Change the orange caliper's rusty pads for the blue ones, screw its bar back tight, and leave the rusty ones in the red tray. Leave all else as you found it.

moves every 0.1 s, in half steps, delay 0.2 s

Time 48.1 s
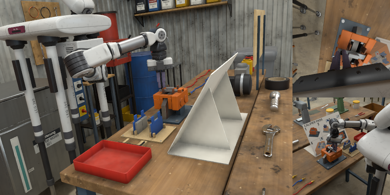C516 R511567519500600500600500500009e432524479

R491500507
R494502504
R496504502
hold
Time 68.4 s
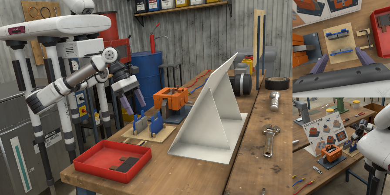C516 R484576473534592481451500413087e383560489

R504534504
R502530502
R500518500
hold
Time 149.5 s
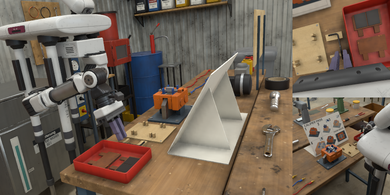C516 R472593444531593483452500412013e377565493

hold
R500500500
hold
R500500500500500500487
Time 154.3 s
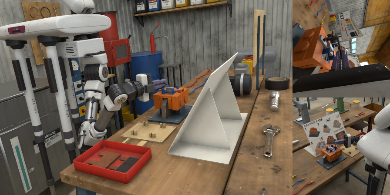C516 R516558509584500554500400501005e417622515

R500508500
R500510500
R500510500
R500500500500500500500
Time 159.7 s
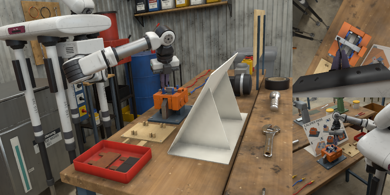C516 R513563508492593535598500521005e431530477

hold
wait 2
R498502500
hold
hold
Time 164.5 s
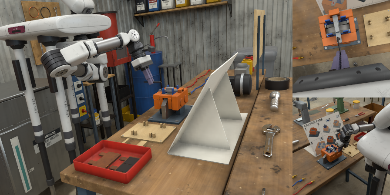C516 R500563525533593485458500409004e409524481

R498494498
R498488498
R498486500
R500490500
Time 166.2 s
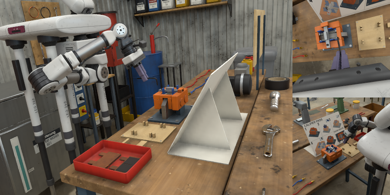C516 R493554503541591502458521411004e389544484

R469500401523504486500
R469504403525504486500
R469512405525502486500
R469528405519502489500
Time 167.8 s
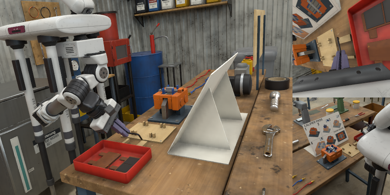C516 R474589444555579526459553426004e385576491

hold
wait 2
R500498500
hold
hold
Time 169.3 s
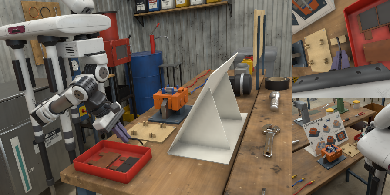C516 R474593443544590504453526416005e382574493

R498520496471500518500
R498520498475500514500
R498512498485500509500
hold
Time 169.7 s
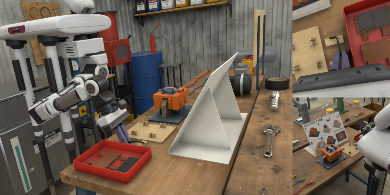C516 R474597443533593484452503413006e380572493

hold
R500504500502500500510
R500504500500500500508
hold
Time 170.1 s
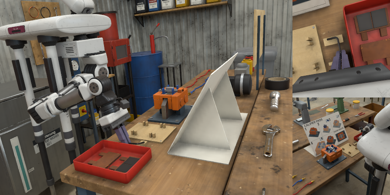C516 R474597443531593482452500413005e380572493

hold
R500502500502500498500
hold
R498496500
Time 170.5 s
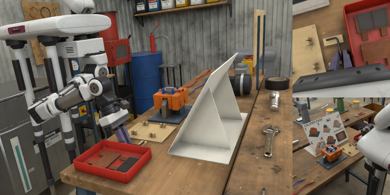C516 R474598443532593482452500413013e380572494

R498482500
R496464502
R487444507
R479434512
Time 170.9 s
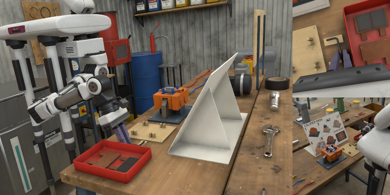C516 R473593443532593483452500413013e379570493

R473424516
R473422518
R477432514
R483452511
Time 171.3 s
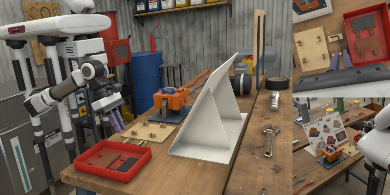C516 R468579446532593482451500413013e376563493

R492476505
hold
hold
R500500500
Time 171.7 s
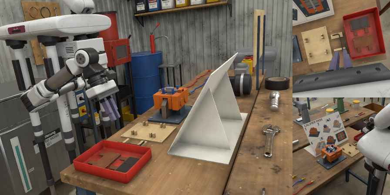C516 R466573447532593482451500413013e375559493

hold
hold
hold
hold
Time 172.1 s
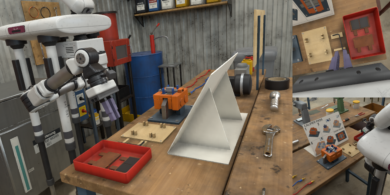C516 R466573447532593483451500413013e375559493

hold
hold
hold
hold
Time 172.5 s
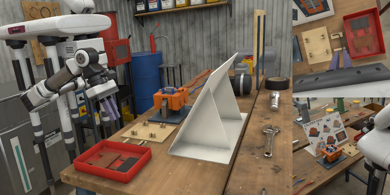C516 R466573447532593483451500413013e375559493

done
